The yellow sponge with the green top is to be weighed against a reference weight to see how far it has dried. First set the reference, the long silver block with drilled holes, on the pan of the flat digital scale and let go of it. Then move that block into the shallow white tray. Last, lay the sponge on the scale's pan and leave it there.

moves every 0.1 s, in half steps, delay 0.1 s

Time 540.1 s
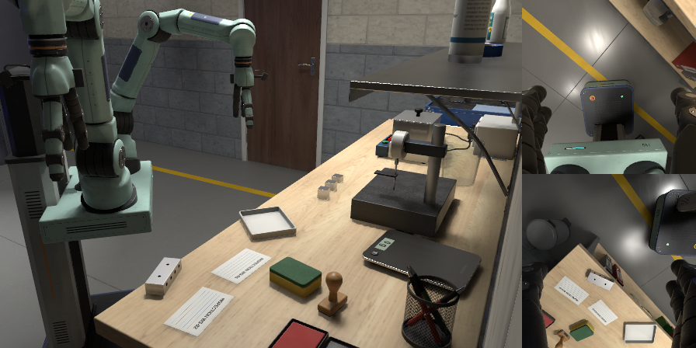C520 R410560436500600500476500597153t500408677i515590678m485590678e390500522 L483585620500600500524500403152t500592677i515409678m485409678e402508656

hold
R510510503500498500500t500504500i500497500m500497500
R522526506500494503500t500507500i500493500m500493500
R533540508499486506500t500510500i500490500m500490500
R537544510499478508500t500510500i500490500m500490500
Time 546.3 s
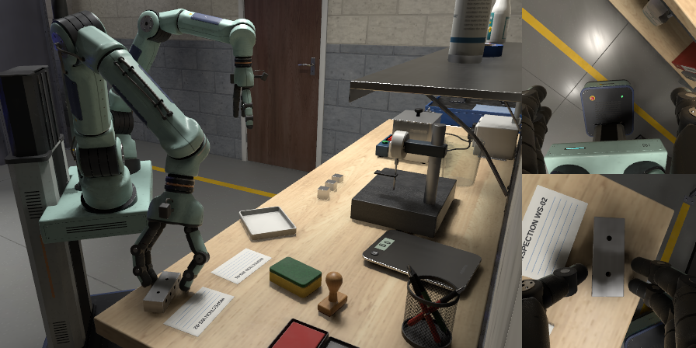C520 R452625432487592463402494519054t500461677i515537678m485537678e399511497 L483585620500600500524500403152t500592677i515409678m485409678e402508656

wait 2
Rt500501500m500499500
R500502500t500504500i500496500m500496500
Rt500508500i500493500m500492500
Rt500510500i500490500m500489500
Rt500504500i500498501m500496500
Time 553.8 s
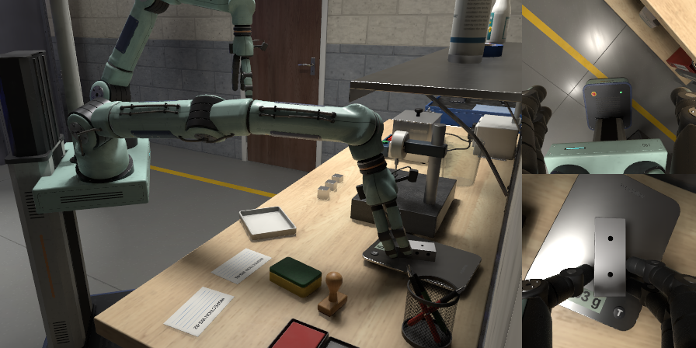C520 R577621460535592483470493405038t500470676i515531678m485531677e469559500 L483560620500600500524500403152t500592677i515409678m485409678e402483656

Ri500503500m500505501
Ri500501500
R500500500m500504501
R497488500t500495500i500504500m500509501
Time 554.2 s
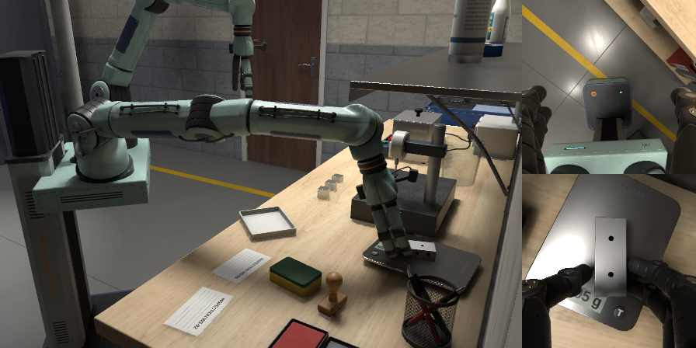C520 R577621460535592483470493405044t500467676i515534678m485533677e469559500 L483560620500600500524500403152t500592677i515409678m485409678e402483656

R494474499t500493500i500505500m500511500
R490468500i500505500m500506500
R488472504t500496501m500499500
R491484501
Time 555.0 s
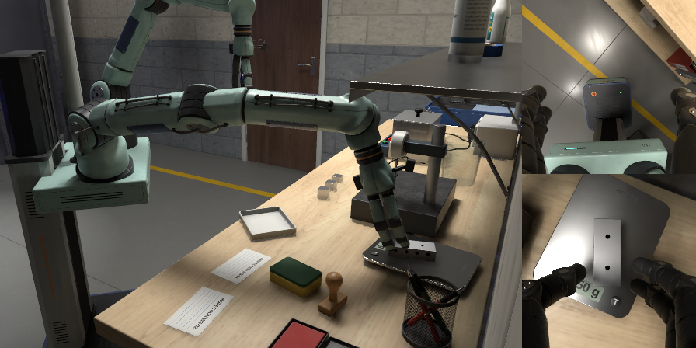C520 R575615460535592483470493405058t500459677i515539678m485539678e465552496 L483560620500600500524500403152t500592677i515409678m485409678e402483656

R502504499500498500500t500503500i500497500m500497500
R506518498500496500500i500499500m500499500
R507528500500496500500t500509498i500494499m500494499
R506528498500496500500t500502500i500498500m500498500
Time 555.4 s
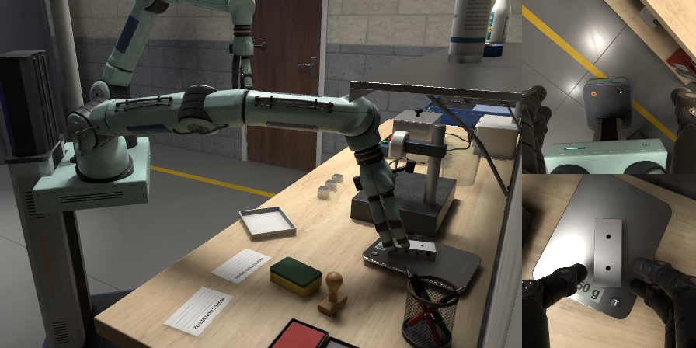C520 R576617460535592483472493404054t500461677i515537678m485538678e466553497 L483560620500600500524500403152t500592677i515409678m485409678e402483656

R505520496t500504499i500497500m500497500
R502510499t500498501i500501501m500500501
hold
R500500500
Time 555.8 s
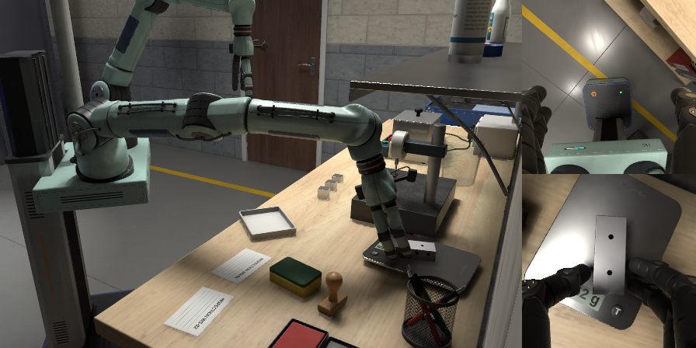C520 R577621459536592484473494404047t500465676i515535678m485535678e467557498 L483560620500600500524500403152t500592677i515409678m485409678e402483656

Rt500503500i500497500m500497500
Rt500507500i500493500m500494500
Rt500505500i500490500m500491500
Rt500505500i500495500m500495500
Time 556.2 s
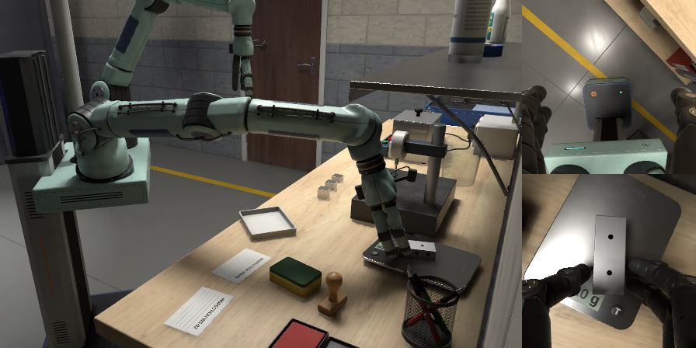C520 R577621459536592484473493404044t500467677i515533678m485533678e467557498 L483560620500600500524500403152t500592677i515409678m485409678e402483656

Rt500500499i500499500m500495500
Rt500504499i500497499m500497499
Rt500513496i500489497m500490497
Rt500522493i500482495m500484495
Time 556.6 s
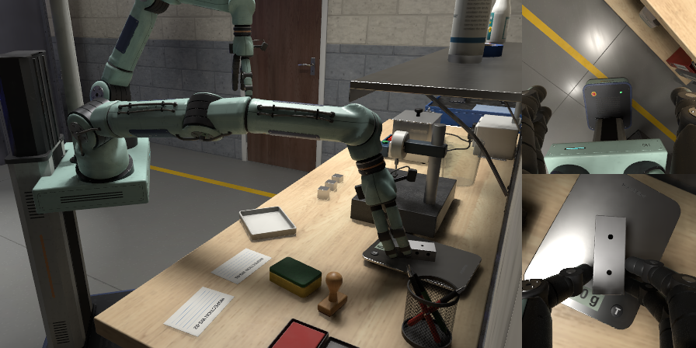C520 R577621459536592484473493404038t500469677i515529678m485529678e467557498 L483560620500600500524500403152t500592677i515409678m485409678e402483656

Rt500525491i500480493m500481494
Rt500522492i500482494m500483495
Rt500517494i500485495m500486496
Rt500519494i500484495m500485496
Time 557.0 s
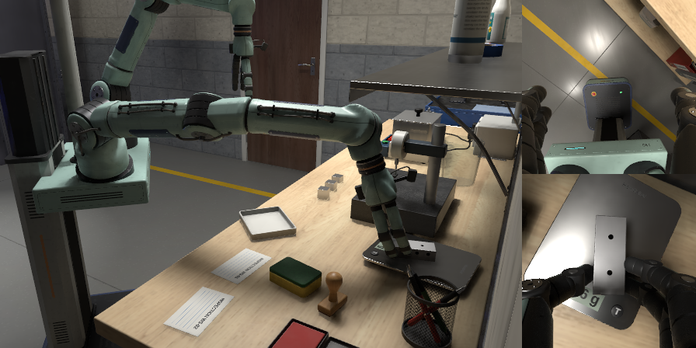C520 R577621459536592484473493404034t500471676i515528678m485528678e467557498 L483560620500600500524500403152t500592677i515409678m485409678e402483656

Rt500521492i500482494m500484495
R497492502t500522492i500481494m500483495
R490474507
R483462510499502498500t500519493i500483495m500485496
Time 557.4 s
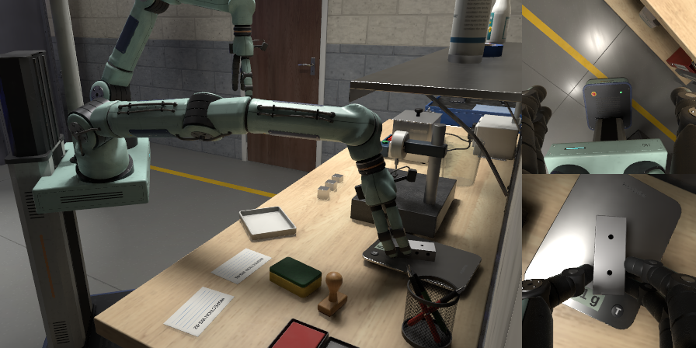C520 R576621460536592484473493404034t500471676i515528678m485528678e467556498 L483560620500600500524500403152t500592677i515409678m485409678e402483656

R473466517t500521492i500482494m500483495
R465478523502504499500e455446456
R463484524502506499500m500484495
R460486527500508500500
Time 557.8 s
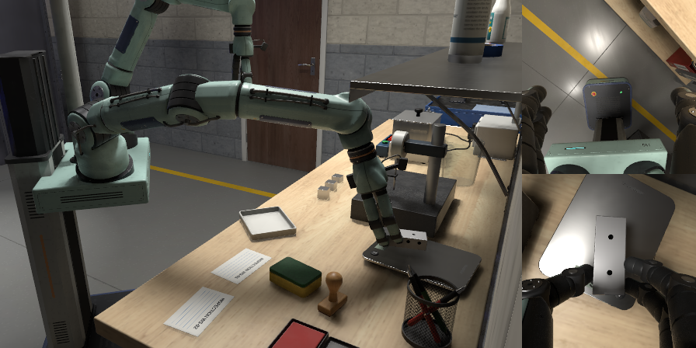C520 R571615463536592483471493404034t500471676i515528678m485528678e459545490 L483560620500600500524500403152t500592677i515409678m485409678e402483656

R450488536500516500500
R439490542501524502500
R433492547503528500500
R425494550502532499500
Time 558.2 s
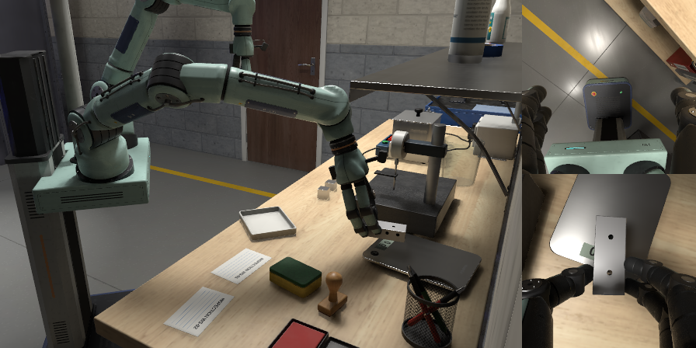C520 R561613470534592478461493408034t500471676i515528678m485528678e450532486 L483560620500600500524500403152t500592677i515409678m485409678e402484656

R422494552500536500500e467440509
R421494555501538502500
R424494555501538502500
R424494555501536502500
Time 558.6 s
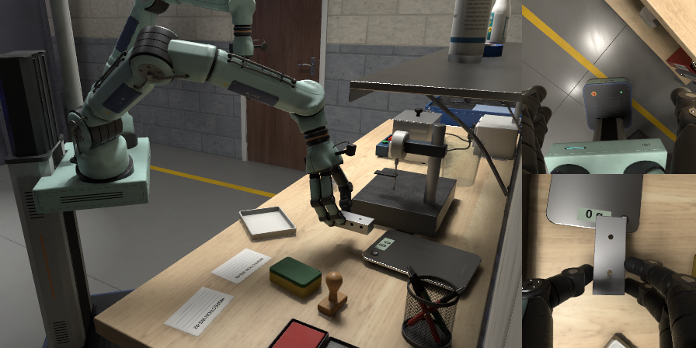C520 R545612481528591471439494421034t500471676i515528678m485528678e442519488 L483560620500600500524500403152t500592677i515409678m485409678e402484656

R421494555501536502500
R421494555501536502500
R424494555501538502500e487470519
R426494554500538503500e490476517
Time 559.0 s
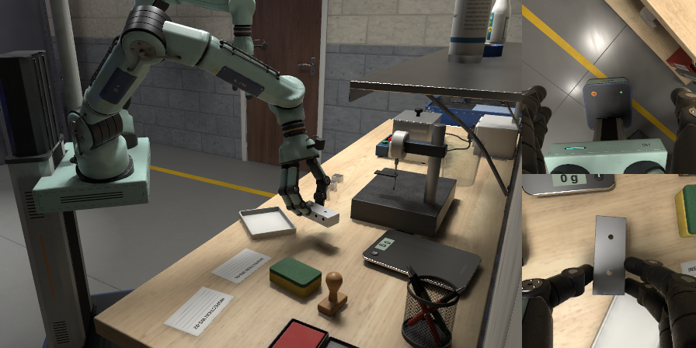C520 R528611492520592465421494440034t500471676i515528678m485528678e437509493 L483560620500600500524500403152t500592677i515409678m485409678e402484656

R441502545498526504500e498502497
R467506529499514506500e504536465
R485502511501508502500e505560439
R492496503502508499500e501562437
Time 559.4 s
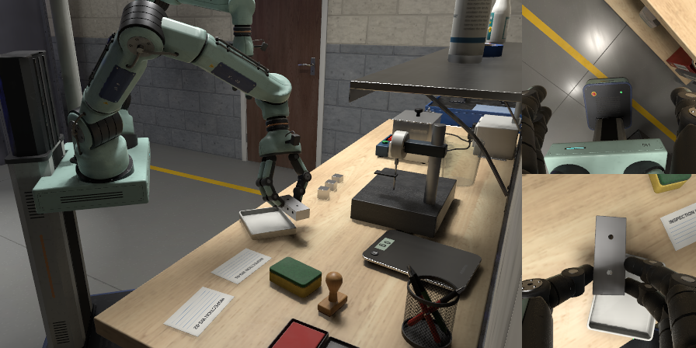C520 R515612501512592461411493456034t500471676i515528678m485528678e436509491 L483560620500600500524500403152t500592677i515409678m485409678e402484656

R489496505500506500500e504560450
R487498509500506500500e506556461
R489498508500506500500e505548469
R489498505500506500500e505536479
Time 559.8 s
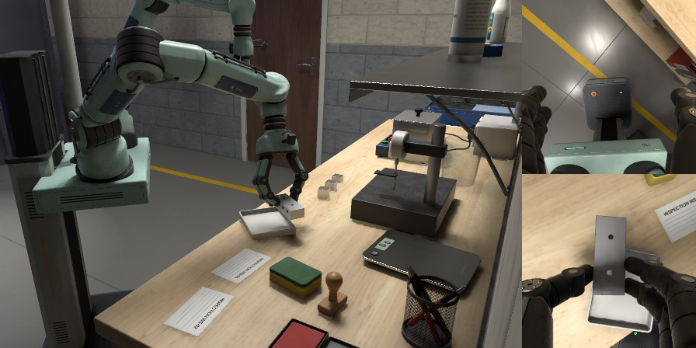C520 R513611502510592462409494460034t500471676i515528678m485528678e436521480 L483560620500600500524500403152t500592677i515409678m485409678e402484656

R489498508498506501500e506524488
R488498511497506500500e506520491
R488500511499506498500e506520491
R486502508500506500500e505524489
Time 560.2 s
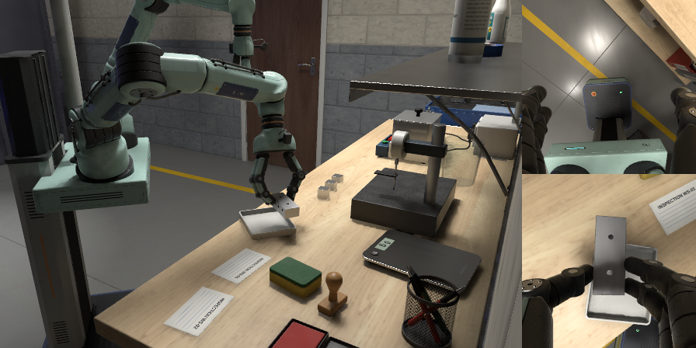C520 R511611504509592461407494464034t500471676i515528678m485528678e437528476 L483560620500600500524500403152t500592677i515409678m485409678e402483656

R486500508500506500500e507530490
R468510521498508501500e510556480
R450520534498512501500e517590473
R457532529500512500500e516586478
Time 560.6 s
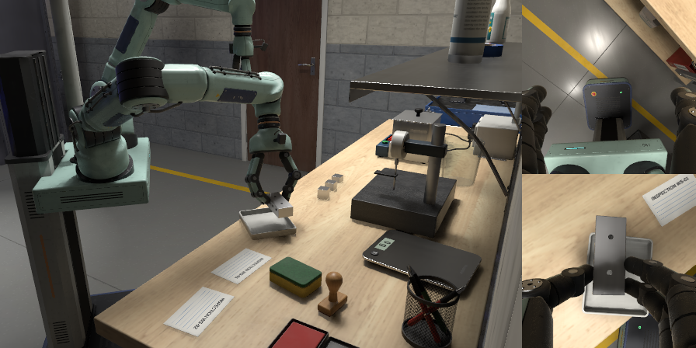C520 R507612506507592461405494469034t500471676i515528678m485528678e438536473 L483560620500600500524500403152t500592677i515409678m485409678e402483656

R477538516e515564489
R493528508e510536497
hold
R498500501
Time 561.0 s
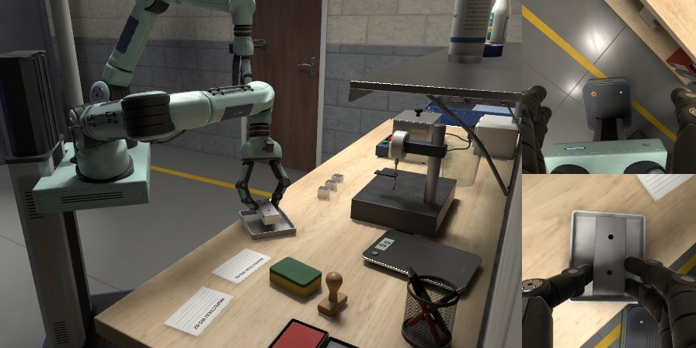C520 R501619510505592461404494474034t500471676i515528678m485528678e440550469 L483560620500600500524500403152t500592677i515409678m485409678e402484656

hold
hold
R500508500
R500520500
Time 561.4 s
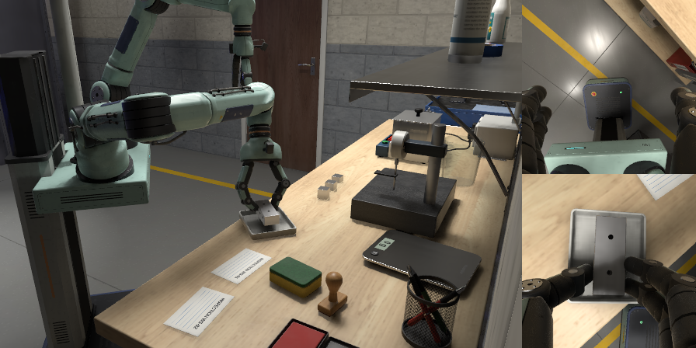C520 R501619510505592461404494474034t500471676i515528678m485528678e441550469 L483560620500600500524500403152t500592677i515409678m485409678e402484656

R500526500e505528496
R500524500t500518494i500484495m500486496e505528496
R498514501t500508498i500493498m500494499e504518499
R498504501t500499500i500501500m500500501e500502500
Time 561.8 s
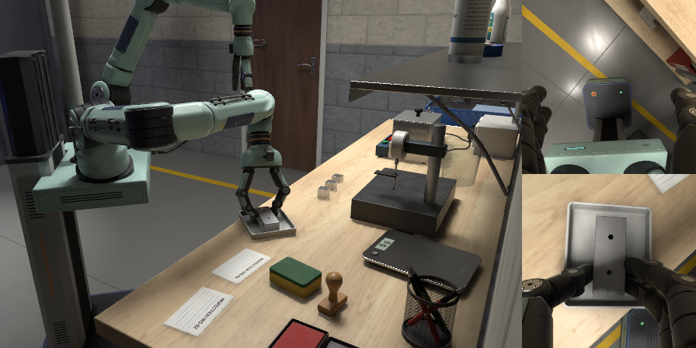C520 R501624510505592461404494474034t500471676i515528678m485528677e441555469 L483560620500600500524500403152t500592677i515409678m485409678e402483656

Rm500501500e500502500
Ri500501500
Rt500500499i500501500m500502500
Rt500499500i500502500m500503500
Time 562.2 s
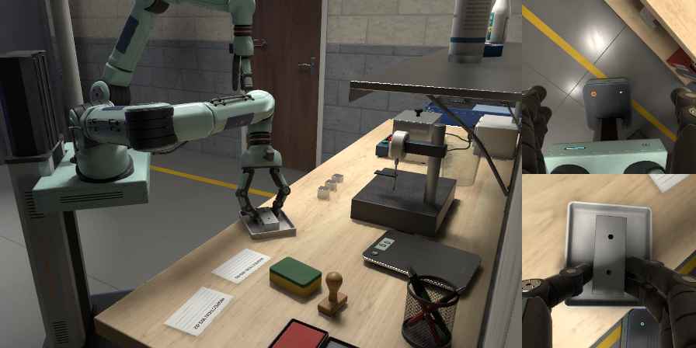C520 R501624510505592461404494474039t500468676i515530678m485529677e442556469 L483560620500600500524500403152t500592677i515409678m485409678e402483656

Rt500495500i500506500m500507500
Rt500494500i500505500m500508501
Rt500496500m500508501
Rt500499500m500507501
Rm500506501
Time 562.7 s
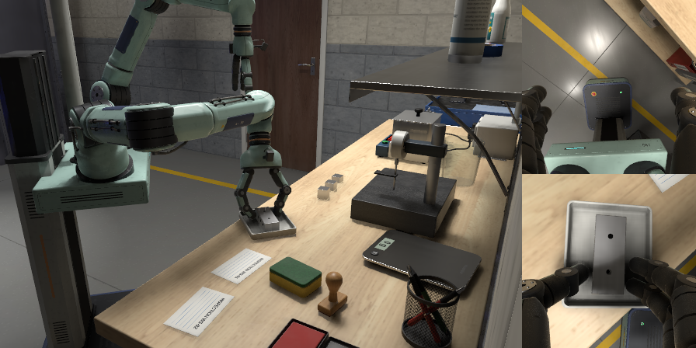C520 R500624510505592461404494474049t500463676i515535678m485535677e442556469 L483560620500600500524500403152t500592677i515409678m485409678e402483656

hold
hold
R500480500
R501458494t500498500i500503500m500505501
R505442476499496498500t500494500i500506500m500504500
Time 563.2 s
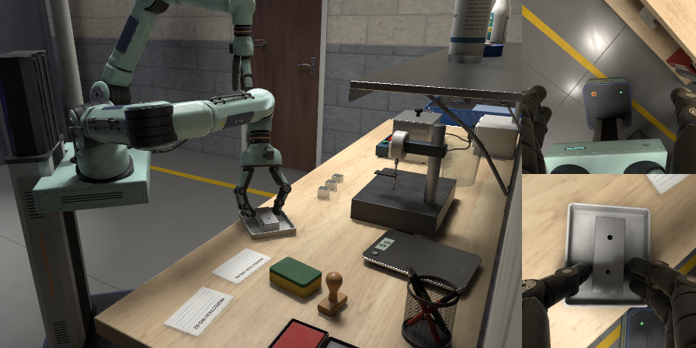C520 R501622510505592461404494474051t500463676i515535678m485539678e441555469 L483560620500600500524500403152t500592677i515409678m485409678e402483656

R509440454497492500500t500491500i500509500m500506500
R511452427497486500500t500489500i500511500m500507500
R516468409494480499500t500489500i500511500m500509500e443478470
R517484401494478499500t500491500i500509500m500508500e444496467
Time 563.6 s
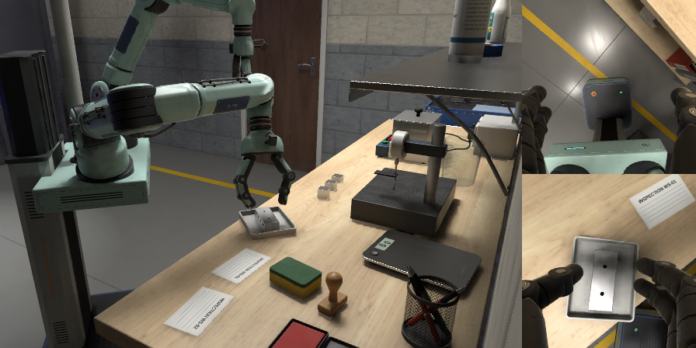C520 R503611499508591460406493466070t500453676i515545678m485546678e435546466 L483560620500600500524500403152t500592677i515409678m485409678e402483656

R520492399493476498500e441500466
R517496398493476498500e442506468
R517496398495476496500
R517498398495476496500
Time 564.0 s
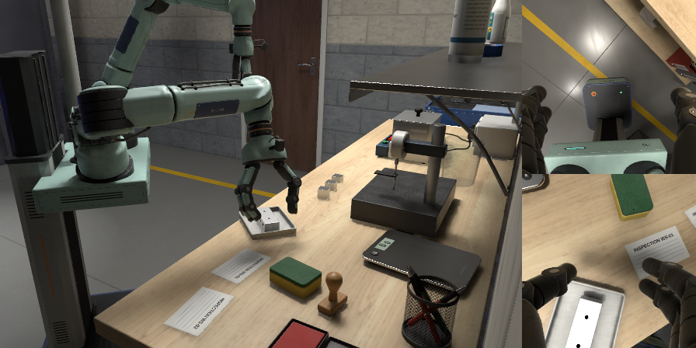C520 R507609477516589458413493451083t500446676i515552678m485552678e422545459 L483560620500600500524500403152t500592677i515409678m485409678e402483656

R517498398495476496500
R519500400494476495500e451522476
R519502400494476495500e454530477
R516508407495480496500e464532481
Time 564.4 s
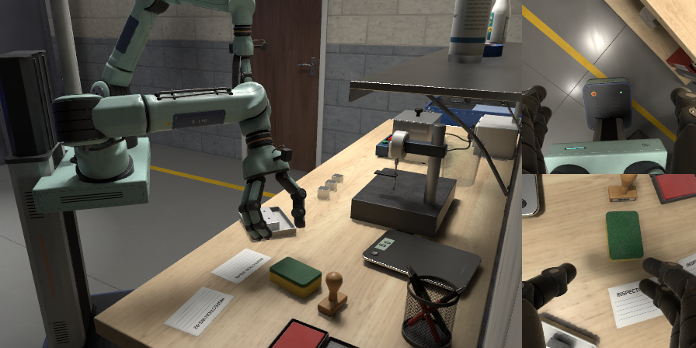C520 R511609456526588459423493436084t500446676i515552678m485552678e411548454 L483560620500600500524500403152t500592677i515409678m485409678e402483656

R513514419496486498500
R511524447
R507528472498498497500
R503522490
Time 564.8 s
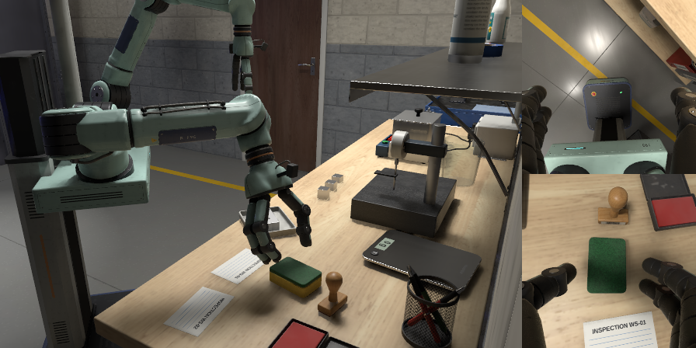C520 R514613441530587460429492430084t500446676i515552678m485552678e406554451 L483560620500600500524500403152t500592677i515409678m485409678e402483656

hold
hold
hold
hold
R500522500t500502500i500498500m500499500
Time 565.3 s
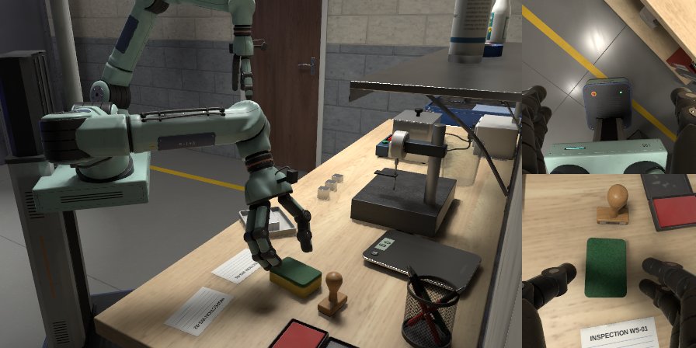C520 R514615440531586459429492430084t500446676i515552678m485552678e405556450 L483560620500600500524500403152t500592677i515409678m485409678e402483656

R500542500t500501500i500499500m500500499
R501550502t500504500i500497500m500497500
R501542502t500501500i500499500m500499500e500530497
R498524501e502520499
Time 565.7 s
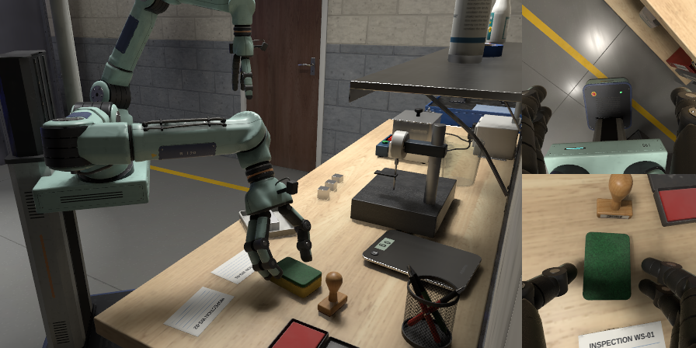C520 R514622440531586459429492430081t500448676i515551678m485552678e406560450 L483560620500600500524500403152t500592677i515409678m485409678e402483656

Rt500504500i500497500m500497500e499512498
Rt500501500i500499500m500499500
Rt500502500i500498500m500498500
Rt500505500i500496500m500496500
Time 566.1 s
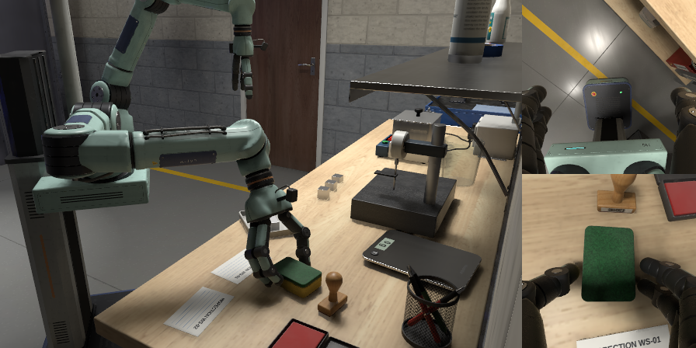C520 R514625440531586459429492430076t500451676i515549678m485549678e406563450 L483560620500600500524500403152t500592677i515409678m485409678e402483656

Rt500503500i500497500m500497500
Rt500506500i500494500m500494500
Rt500507500i500492500m500492500
Rt500510500i500490500m500490500
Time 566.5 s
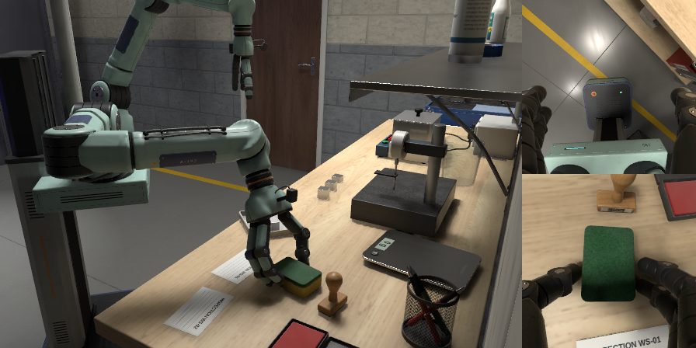C520 R514625440531586459429492430069t500454677i515545678m485546678e406563450 L483560620500600500524500403152t500592677i515409678m485409678e402483656

Rt500505500i500495500m500490500
Rt500505500i500494500m500495500
Rt500505500i500494500m500494500
Rt500503499i500498499m500498499
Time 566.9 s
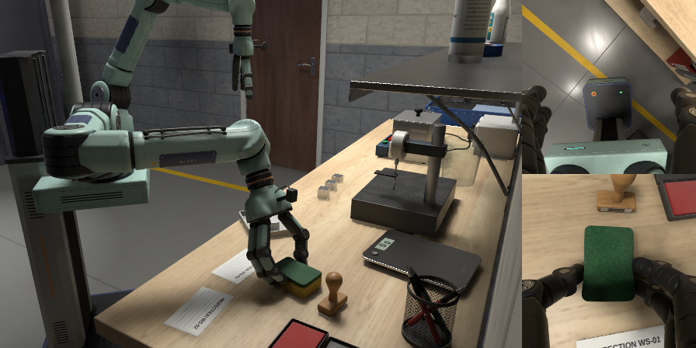C520 R514625440531586459429492430056t500460677i515538679m485538679e406563450 L483560620500600500524500403152t500592677i515409678m485409678e402483656

Rt500506499i500496499m500494499
Rt500510498i500493498m500492498
hold
Rm500493499
Rt500508498i500494499m500493499
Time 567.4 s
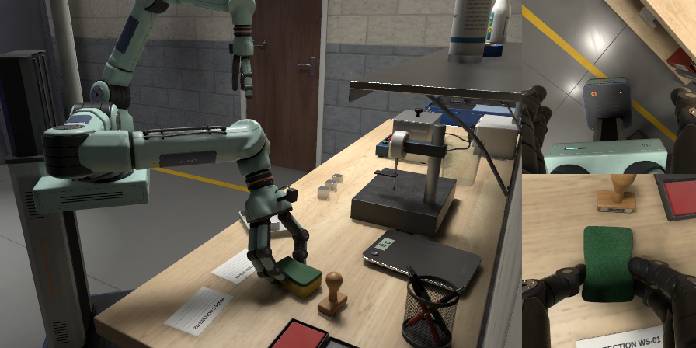C520 R514625440531586459429492430047t500465676i515534678m485535678e406563450 L483560620500600500524500403152t500592677i515409678m485409678e402483656

hold
hold
R500478500t500504500i500497500
R503454500m500496500
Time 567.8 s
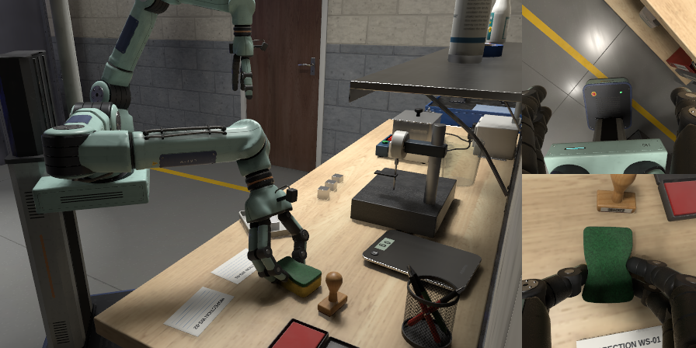C520 R514625440531586459429492430043t500467676i515532677m485533678e406563450 L483560620500600500524500403152t500592677i515409678m485409678e402483656

R508430501501498502500t500503500i500498500m500497500
R519422506501494502500t500503499i500498500
R544424510500488500500t500503499
R567438518500482500500t500502500i500499500m500497500e549482519
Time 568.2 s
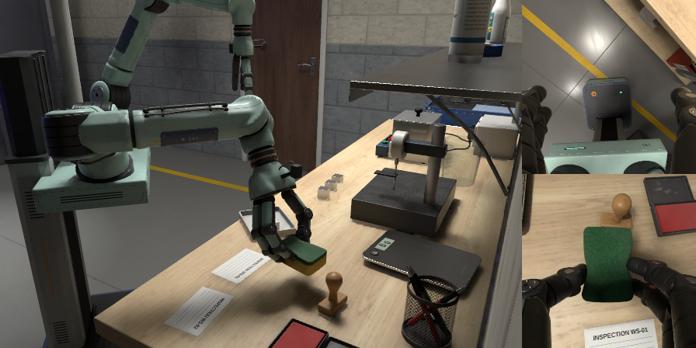C520 R517610441531586461431492428046t500465677i515533678m485534678e407555451 L483560620500600500524500403152t500592677i515409678m485409678e402483656

R587460521500478500500
R597482521500478500500
R601498523499478498500t500503499m500497499
R601506523499478498500e578528535
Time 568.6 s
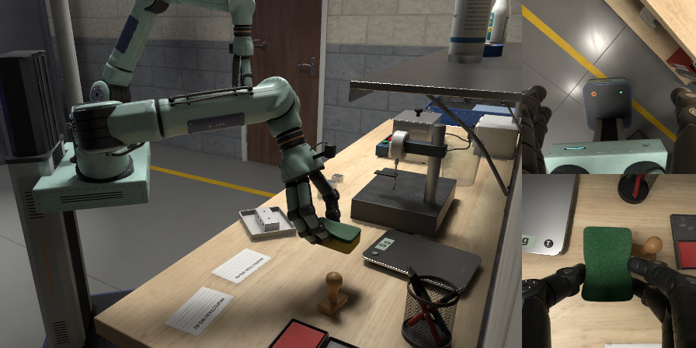C520 R536603445537587466443492418048t500464677i515533678m485535679e420552456 L483560620500600500524500403152t500592677i515409678m485409678e402483656

R601512523499476498500
R601518523499476498500
R599520524499478498500t500506499i500497499m500496499
R596524524500478497500i500496499m500495499e581530560
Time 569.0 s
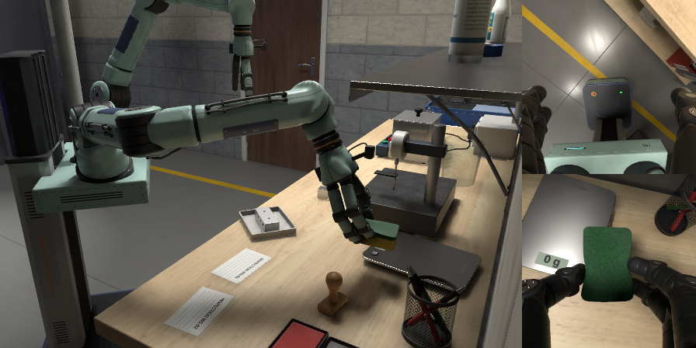C520 R557606450542587473458492410048t500463677i515533678m485535678e438557465 L483560620500600500524500403152t500592677i515409678m485409678e402483656

R586526519500480497500e574532560
R575528515499484498500e567528565
R567526513498488497500i500498500m500496499
R557532513498492497500t500504499
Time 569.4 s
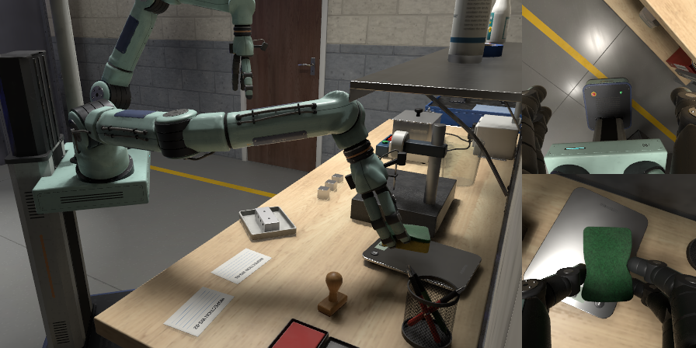C520 R575611454545587480470493405047t500465677i515533678m485534678e454562480 L483560620500600500524500403152t500592677i515409678m485409678e402483656

R548536512499496498500t500503499m500497499
R532538506
R517536503497500500500
R506524498t500505499
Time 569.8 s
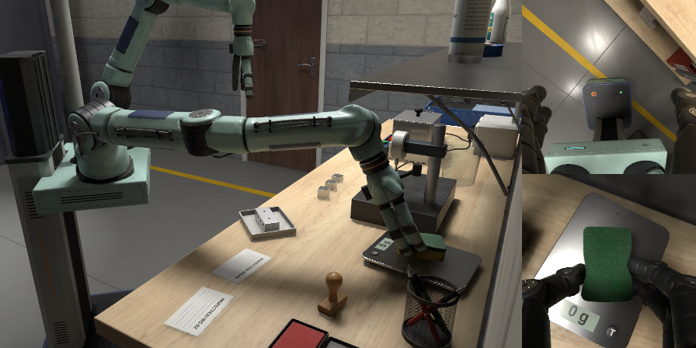C520 R583618457546587481473493404048t500464677i515533678m485534678e466566494 L483560620500600500524500403152t500592677i515409678m485409678e402484656

Rt500506499i500496499m500495499
hold
Rt500506499
R500502500
